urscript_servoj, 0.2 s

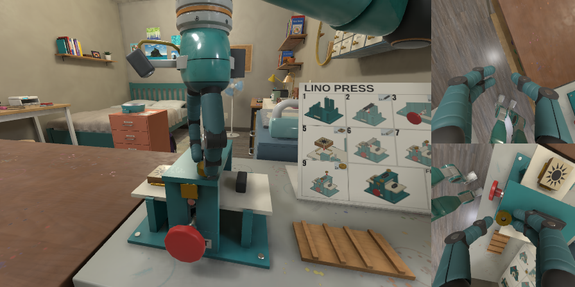R joints 79 58 -56 119 -90 99 -85, 390 -154 171, 0 0 -100, 95 -32 0, 34, tips 0 -26 146, 12 25 147, -12 25 146. L joints 68 76 -41 132 -108 101 1, 425 280 219, 38 17 -91, 41 -91 0, 27, tips 0 22 146, 12 -21 147, -12 -21 147. Torso joints 473. Base. Head -31 19. Camera 188 -48 268, 82 -48 -32, -51 -86 0
servoj([1.3851, 1.0203, -0.9692, 2.0813, -1.5694, 1.7249, -1.4811]) # right
rq_move(187) # right
set_thumb([0.000, -0.026, 0.146]) # right
set_index([0.012, 0.025, 0.147]) # right
set_middle([-0.012, 0.025, 0.146]) # right
servoj([1.1838, 1.3340, -0.7138, 2.3092, -1.8774, 1.7632, 0.0183]) # left
rq_move(201) # left
set_thumb([0.000, 0.022, 0.146]) # left
set_index([0.012, -0.021, 0.147]) # left
set_middle([-0.012, -0.021, 0.147]) # left
set_torso([0.473])
set_base([0.000, 0.000, 0.0000])
set_head([-0.5342, 0.3264])

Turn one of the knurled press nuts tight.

servoj([1.3826, 1.0218, -0.9667, 2.0854, -1.5717, 1.7275, -2.0031]) # right
rq_move(186) # right
rq_move(202) # left
set_thumb([0.000, 0.022, 0.145]) # left
set_index([0.012, -0.022, 0.147]) # left
set_middle([-0.012, -0.021, 0.146]) # left
set_base([0.000, 0.000, -0.0002])
set_head([-0.5324, 0.3264])
